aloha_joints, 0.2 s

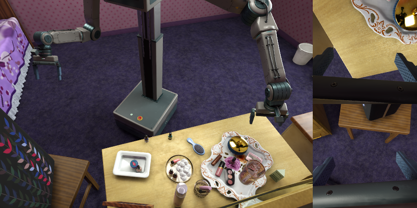R joints 8 9 106 20 -85 153, 585 -244 942, 48 20 -85, 51 -86 8, 110. L joints -24 76 59 79 -61 -12, 286 871 913, -7 17 -98, 27 -95 -18, 110. Torso joints 888. Camera 972 683 1655, -55 -32 -77, -49 87 -1
[-0.415, 1.319, 1.029, 1.374, -1.061, -0.218, 1.00, 0.144, 0.148, 1.856, 0.346, -1.477, 2.664, 1.00, 0.888]

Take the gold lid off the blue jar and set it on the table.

[-0.469, 1.309, 1.141, 1.197, -0.982, 0.158, 1.00, 0.144, 0.149, 1.856, 0.346, -1.476, 2.665, 1.00, 0.888]
